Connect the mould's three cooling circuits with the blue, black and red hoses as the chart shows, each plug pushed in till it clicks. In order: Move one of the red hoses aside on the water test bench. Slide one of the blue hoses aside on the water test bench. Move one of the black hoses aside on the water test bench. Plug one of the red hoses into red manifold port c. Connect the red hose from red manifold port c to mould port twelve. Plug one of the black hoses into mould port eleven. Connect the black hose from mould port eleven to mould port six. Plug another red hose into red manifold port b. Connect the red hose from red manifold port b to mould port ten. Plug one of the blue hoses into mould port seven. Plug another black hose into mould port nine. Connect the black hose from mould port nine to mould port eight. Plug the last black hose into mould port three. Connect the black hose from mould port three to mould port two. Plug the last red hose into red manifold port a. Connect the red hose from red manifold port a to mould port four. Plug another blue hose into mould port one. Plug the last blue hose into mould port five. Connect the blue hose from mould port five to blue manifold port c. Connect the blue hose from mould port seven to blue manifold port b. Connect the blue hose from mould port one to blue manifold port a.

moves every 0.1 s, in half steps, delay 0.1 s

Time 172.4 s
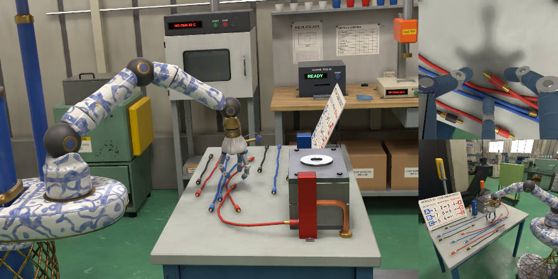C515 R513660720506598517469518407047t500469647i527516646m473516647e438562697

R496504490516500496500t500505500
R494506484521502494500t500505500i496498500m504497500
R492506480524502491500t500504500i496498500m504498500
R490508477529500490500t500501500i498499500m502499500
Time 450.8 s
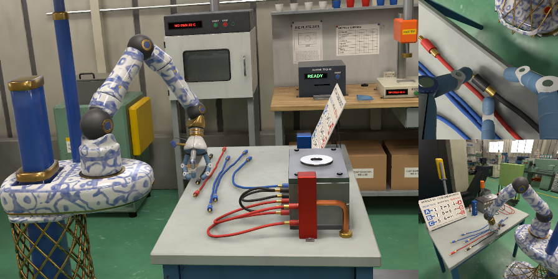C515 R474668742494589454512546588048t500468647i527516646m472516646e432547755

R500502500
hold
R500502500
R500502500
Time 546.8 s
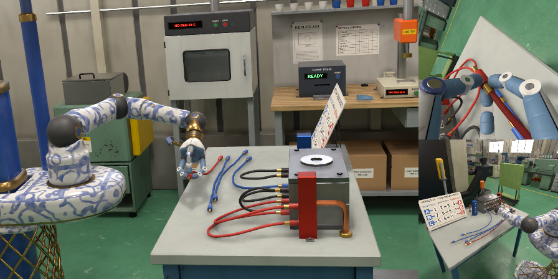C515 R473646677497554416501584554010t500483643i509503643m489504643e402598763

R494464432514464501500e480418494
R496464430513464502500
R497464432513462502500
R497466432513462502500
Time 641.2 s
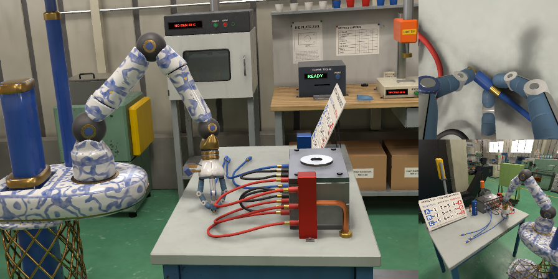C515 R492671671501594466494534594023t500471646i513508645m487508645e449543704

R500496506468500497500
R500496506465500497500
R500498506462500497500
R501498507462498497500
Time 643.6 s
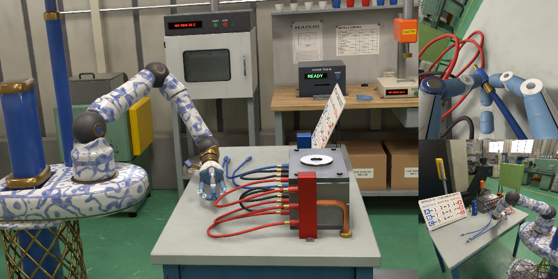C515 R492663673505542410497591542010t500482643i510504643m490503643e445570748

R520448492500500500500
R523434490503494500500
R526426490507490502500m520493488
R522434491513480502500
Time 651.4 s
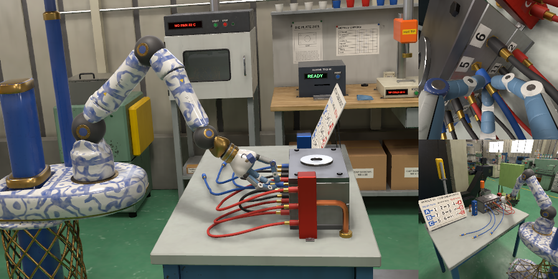C515 R539645645579560494440580505009t500486643i509506645m489505645e450544680

R499506501
R501504501t500512494i478488485m524489484
R504500499
R509500498
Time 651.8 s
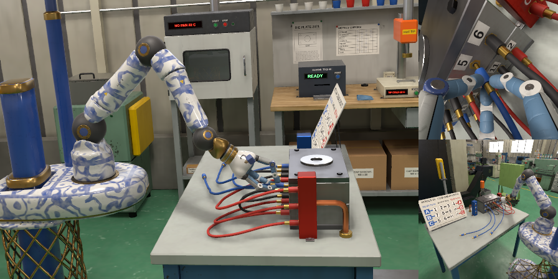C515 R539646645580560494440580505009t500485643i509505645m489503645e450544681

R511502498
R511502498
R511500498
R511502498
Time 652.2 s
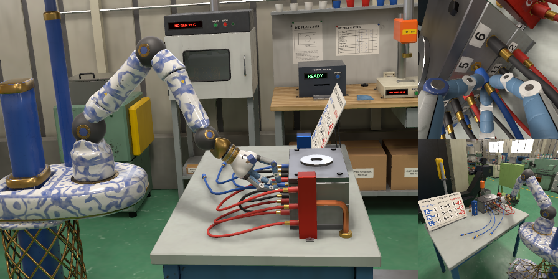C515 R540646645580560493440580505009t500485643i509506645m489504645e451545680

R510502499
hold
hold
R510502499t500514493i476486482m527488482
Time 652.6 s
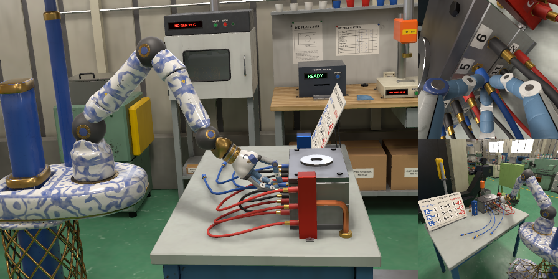C515 R541646645580560493440580505009t500485643i509506645m489504645e451545681

R514502498t500515492i475485480m528487480
R517502498
R519502497
R521502497
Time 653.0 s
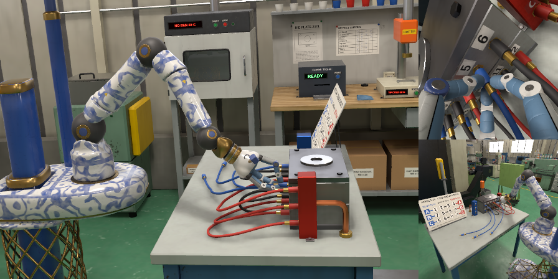C515 R542646645579560493440580505008t500486643i509507645m489504645e451545680

R524502497
R527502497
R528504496
hold
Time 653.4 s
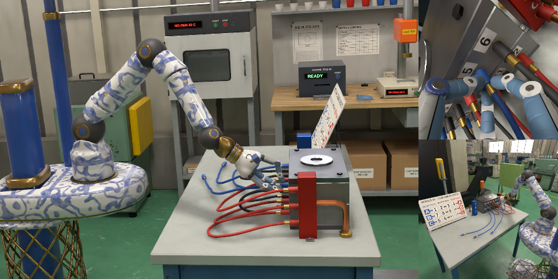C515 R543646644579561493440579505008t500487642i509507645m489505645e452546680

hold
R514504498
R507504499t500508496i482487487m520489486
R507504499t500499501i497496497m505498496
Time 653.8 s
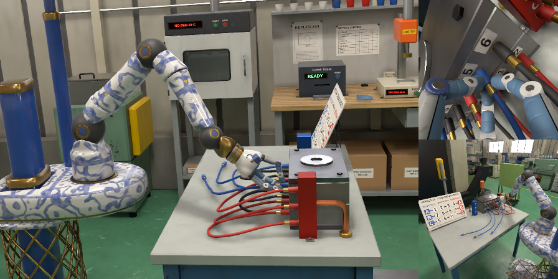C515 R543646644579561493440580505008t500487643i509507645m489505645e452546680

Rt500492504i509503501m493505501
Rt500492504i511505501m492507501
R506500500t500491504i512504502m491507502
R494482500t500494502i510503502m495504501
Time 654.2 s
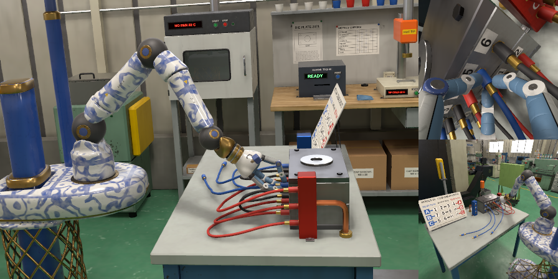C515 R544646644579560493440580505022t500479646i514510645m484509646e452546680

R481462503t500497500i510503501m494503501
R461452517t500493500i515506501m490505501
R445452534506502500500t500492499i513507500m491504500
R437460547517516504500i505504500m494503500
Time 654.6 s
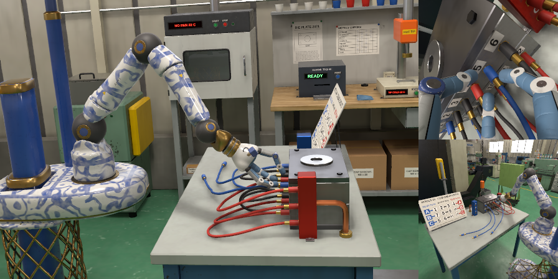C515 R538638647580560493440580506041t500473647i527514647m476514647e442537683

R438470551529528505500i499501500
R450478549538534506500t500499500
R461484541539538507500
R471492543539540507500
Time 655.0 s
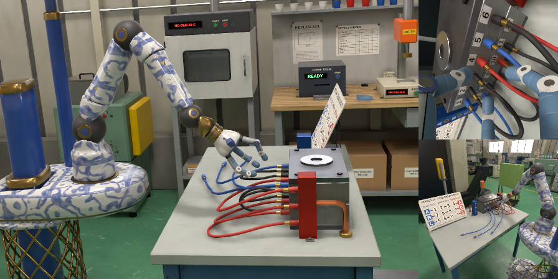C515 R526632657576564491442573536049t500468646i529517647m472516647e429529686

R475498547538542506500
R480498549537542504500
R480498549535542506500
R480500549534542504500
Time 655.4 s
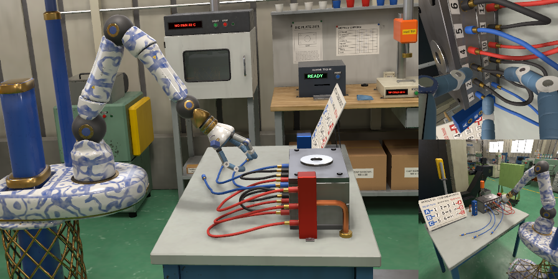C515 R520631667570570487457556571048t500468647i528516647m472516647e424526692

R478500550534542504500
R480498549534544504500
R480498546532546503500
R481498547530546503500
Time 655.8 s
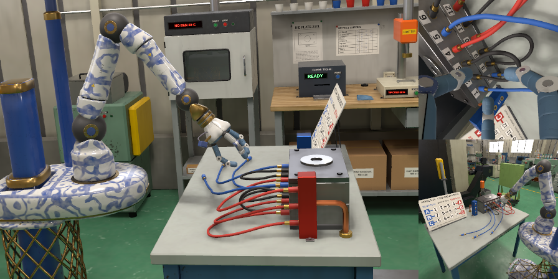C515 R515631677563576484483533593048t500468647i528516647m472516647e420525701

R481498547530546503500
R481498547530544503500
R480500546530544503500
R480500546530546503500
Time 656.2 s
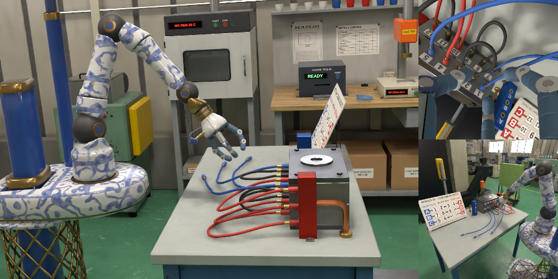C515 R510631688556581482517510598048t500468647i528516647m472516647e415526713

R482498546531544501500e484510547
R481498544532544503500e483510540
R481500544531544504500e484510533
R481500544531544504500e486510532
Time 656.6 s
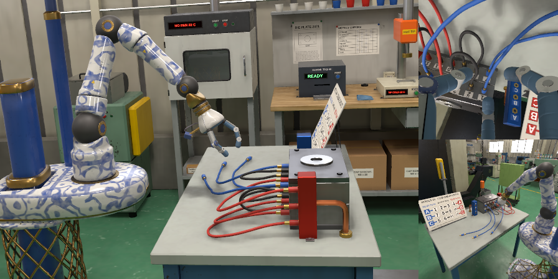C515 R506631698548586485549488586048t500468647i528516647m472516647e411528723

R480500543531546504500e486510532
R481498542529546505500
R483498543528546507500
R483500543525546507500
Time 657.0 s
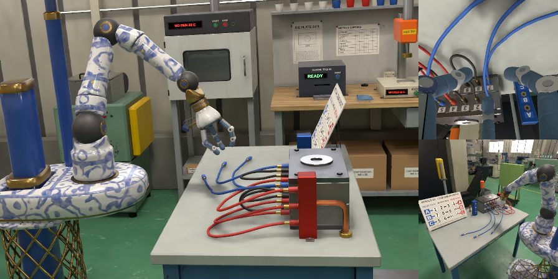C515 R501631707541591489576473559048t500468647i528516647m472516647e408531730

R481500544525548507500
R480500543527548508500
R481498542527548508500
R481498542524548508500e489522535
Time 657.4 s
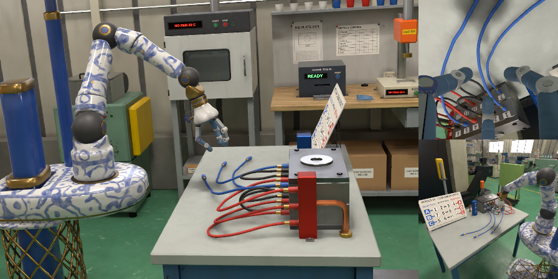C515 R497631717532594494593470522048t500468647i528516647m472516647e405535737

R480500543521548511500e491524538
R481500544521550511500e493522531
R483500543521550511500e493518525
R480500543521550511500e493520525
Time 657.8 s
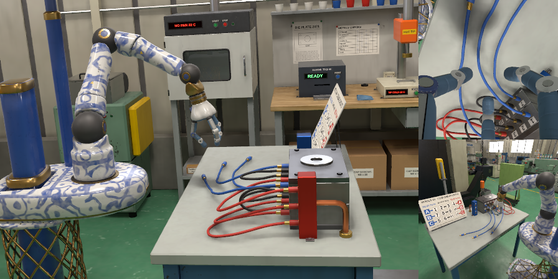C515 R492631727524597499595476481048t500468647i528516647m472516647e403540744

R480500543519550512500e493518522
R483500543518550513500
R483500540515550513500
R484510536515550513500
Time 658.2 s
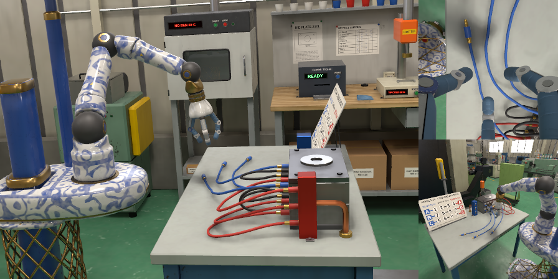C515 R488631737516599505582490444048t500468647i528516647m472516647e402544749

R488520528515552513500
R492532518512552516500e523528522
R495542513511550517500e532532523
R498548510511550517500e536530519
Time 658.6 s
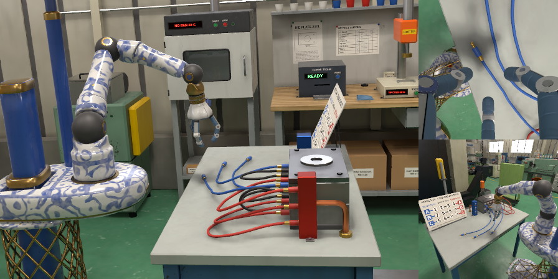C515 R485637743507599510555504416048t500468647i528516647m472516647e406550754

R497548508511550517500e533528516
R495548507509548516500e532530514
R495550507508542514500e529530514
R495558510505528509500
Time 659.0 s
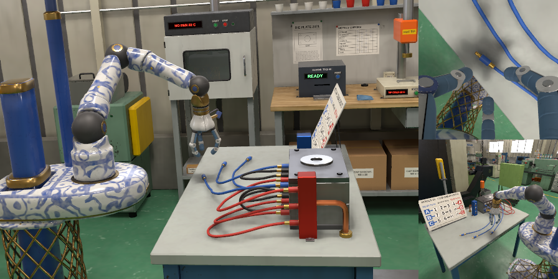C515 R484648745499599515519515403048t500468647i528516647m472516647e413557758

R494562511503514503500
R495550510
R497534506
R499516501500500500500
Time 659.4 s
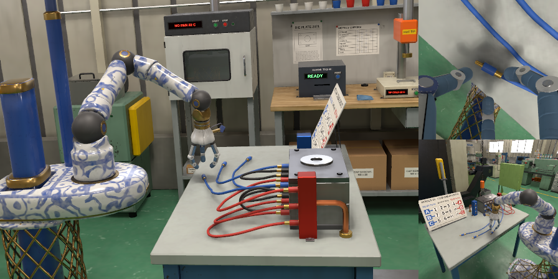C515 R483660747498598517509517402048t500468647i528516647m472516647e416561760

hold
hold
R497520494501494499500e507512505
R495538488501490499500
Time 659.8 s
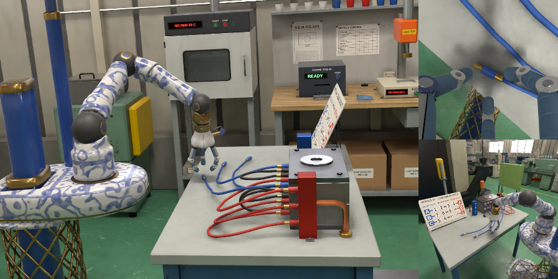C515 R483661747498598517509518402048t500468647i528516647m472516647e417563761

R496536490
R497524494
R499512499
R500504500
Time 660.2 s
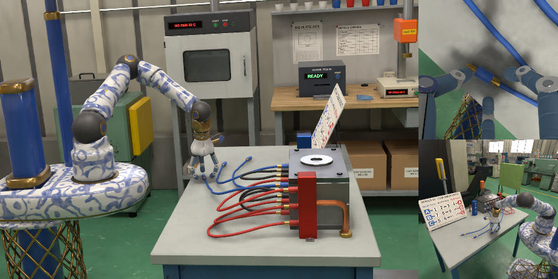C515 R482668745497598518513518403048t500468647i528516647m472516647e419565761

hold
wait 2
R501504499500498500500
R501510499
R501510499
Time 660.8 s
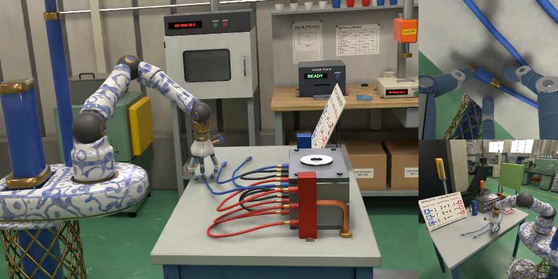C515 R482669745497598518514518403048t500468647i528516647m472516647e420566761

R499508499
R499508499
hold
Rt500502500
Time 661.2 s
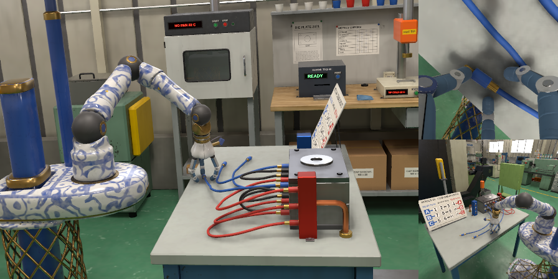C515 R482670745497598518514518403049t500466647i528516647m472516647e420566761

hold
Rt500503500m501500500
hold
hold
Rt500503500
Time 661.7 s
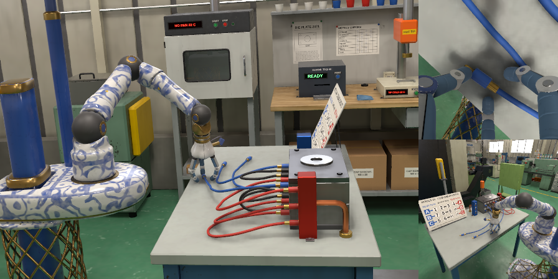C515 R482670745497598518514518403048t500467647i528516647m472516647e420566761

Rt500503500
Ri499500500
hold
Rt500502499m500501500
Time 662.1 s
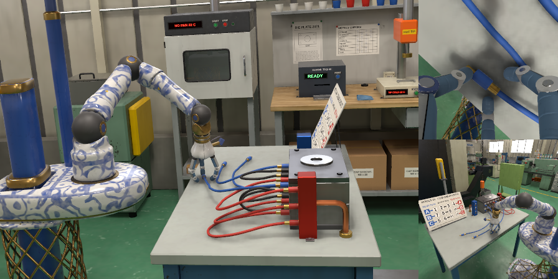C515 R482670745498598518514518403048t500468647i528516647m472516647e420566761

Ri497499500m503499500
R499506499500500500500t500501500i493496500m507496500
R500506497503500500500i490494500m510494500
R500506497506500500500i490495500m510494500
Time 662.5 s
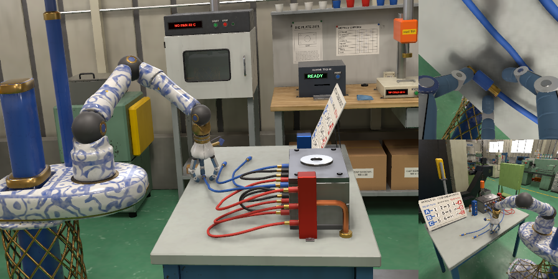C515 R482670745498598519514519403039t500469647i523513646m477512646e420566761

R500506500507500502500i490495500m510495500
R500506500i490495500m510495500
R500504500504500502500t500504499i499500499m501500499
R499504499506500500500t500507498i497499497m503499497
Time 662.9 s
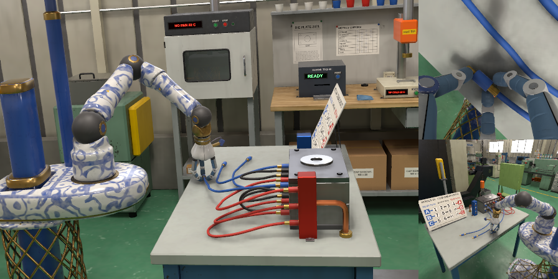C515 R482671745497597523514523404025t500468647i513507646m487507646e423565760

R500504497507500502500t500510497i495497495m505497495
hold
R501502499506502500500t500509497i494496497m507496497
R499500499510502502500
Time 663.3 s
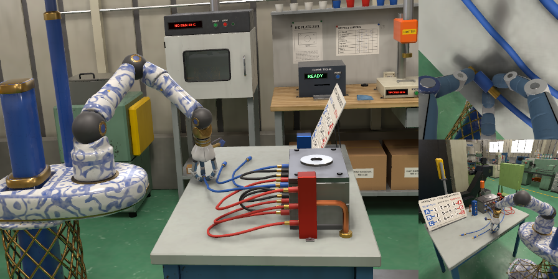C515 R482671745497596528513528405023t500471646i513508644m487508644e425564758

R500500497517500504500
R502498496522500504500m506495497
R500498494528500504500e547498471
R500498494531500504500
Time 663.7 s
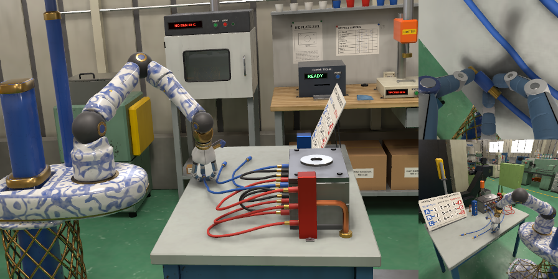C515 R482671744494590543512543410023t500472646i513508644m487508645e433563753

R500498494534500504500
R502498493537500504500
R502500493537500504500
R500500494535500506500e560528459
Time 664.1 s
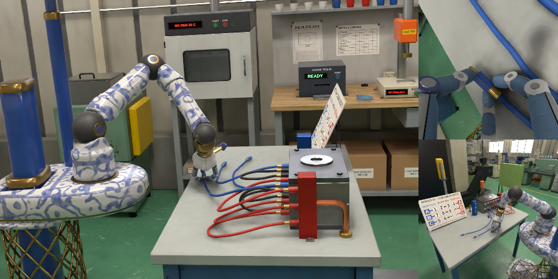C515 R482670744491576564510565425023t500472646i513508644m487508645e446565744

R500500494535500506500
R500500494537500504500
R500500494535500506500
R500498494531500504500t500504500i495497498m505498498
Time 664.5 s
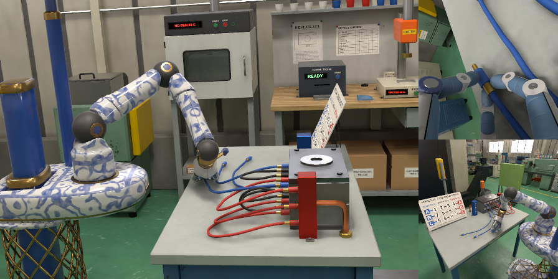C515 R482669743489557582508582444014t500478644i511506643m490505643e457572734

R500498494525500504500t500503500
R500498497520500504500i494498498m506499498e527514462
R501498499513500502500t500504499i494497498m506498498
R500498497506500500500
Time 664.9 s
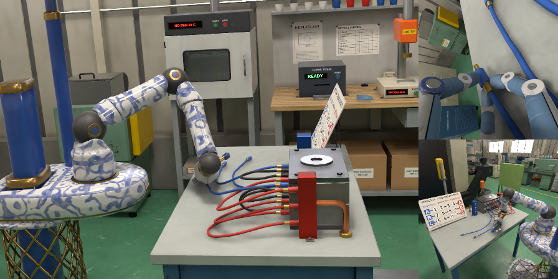C515 R483669743488543589506590457013t500479645i510505644m490505644e463576727

R499500499503500500500t500504499i493497497m506497497
R500500500t500504499m507497497
Ri493496497
Rt500506498i490495495m510495495
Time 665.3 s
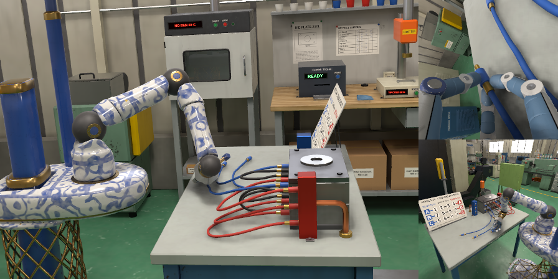C515 R483669743488542590506591458012t500480645i510505644m490505644e464576726

R500496500t500513494i483491489m517491489
R500494500t500516492i479489485m521489485
R499492499t500516492
R500490500i479489486
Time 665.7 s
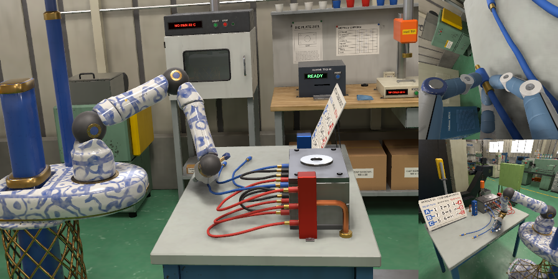C515 R483668743488542590506591458009t500482644i509505644m491504644e463575726

R500486500
R500482500
R509480498
R519478497
